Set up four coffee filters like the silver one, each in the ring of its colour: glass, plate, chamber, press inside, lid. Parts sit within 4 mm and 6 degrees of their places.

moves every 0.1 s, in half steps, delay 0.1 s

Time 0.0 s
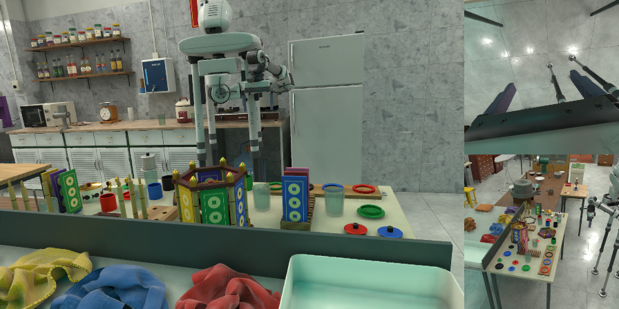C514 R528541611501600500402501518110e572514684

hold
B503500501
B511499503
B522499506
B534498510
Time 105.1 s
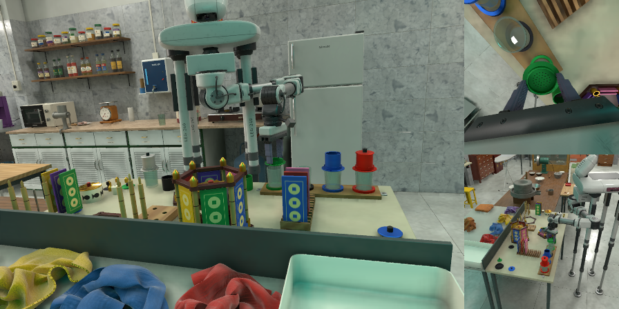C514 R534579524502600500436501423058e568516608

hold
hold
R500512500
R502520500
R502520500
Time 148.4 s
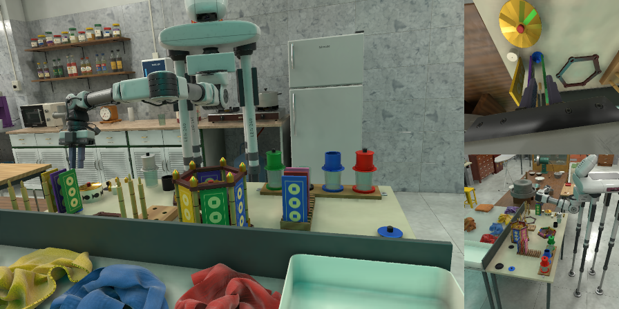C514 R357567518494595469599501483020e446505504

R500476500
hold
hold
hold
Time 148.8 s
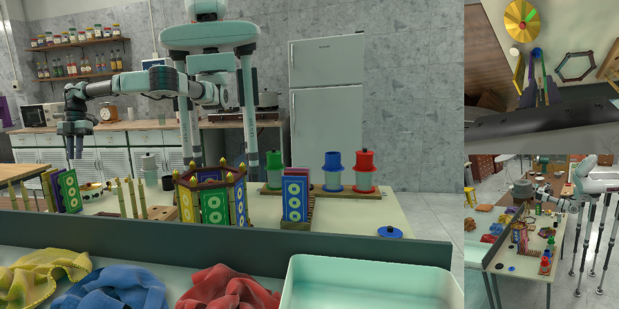C514 R357561518494595469599501483020e446501505

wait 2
B500504500
B500511500
B500519499
B500526499
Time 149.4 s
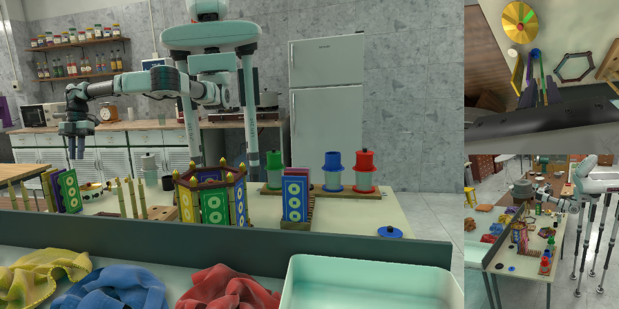C514 R361561518494595469599500483020e450501505

B500532499
B500536499
B500539498
B500540498
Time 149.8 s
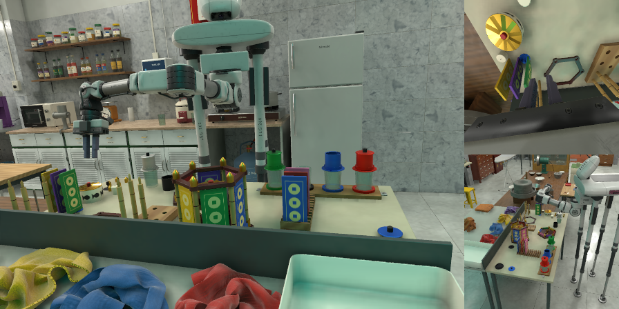C514 R373561518494595469598501483020e460501505

B500539498
B501536499
B501532499
B500527499
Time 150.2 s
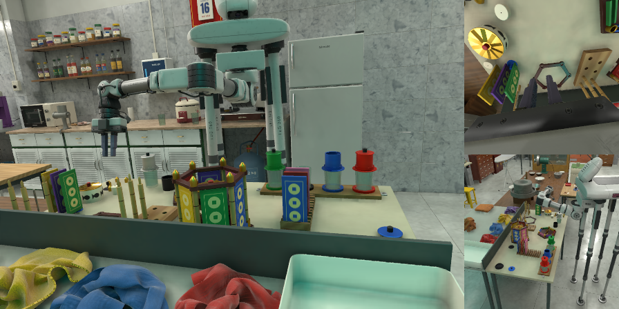C514 R391561518494595469598501482020e479501505

B500520499
B500512500
hold
hold
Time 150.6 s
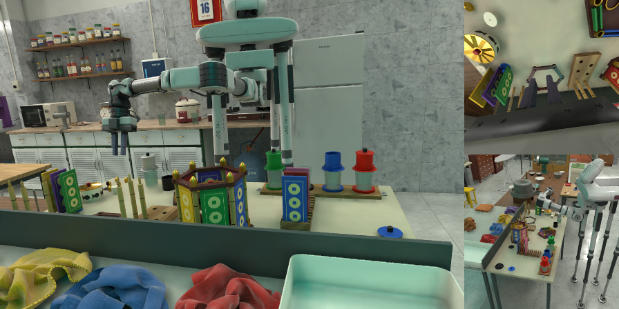C514 R397561518494595469598501482020e485501505

hold
hold
hold
R513484493500500500540
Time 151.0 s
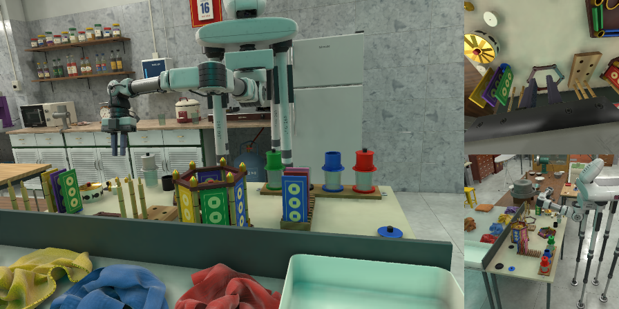C514 R396561518494595469598501482020e485501505

R529470481500500500540
R555464465498498500540
R578470453498498500540
R592478444500498500540
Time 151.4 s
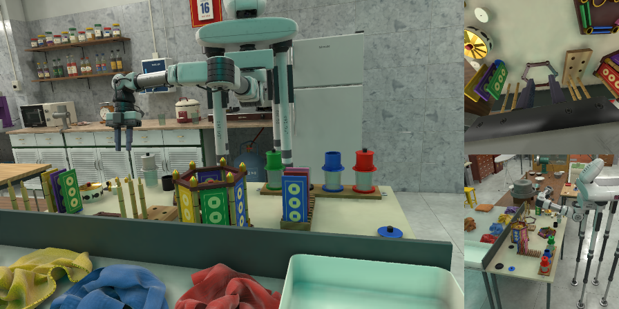C514 R404555513494595468599501483035e491498503

R595484442500498498534
R597488441498498498500
R597492441
R597494441498498500500
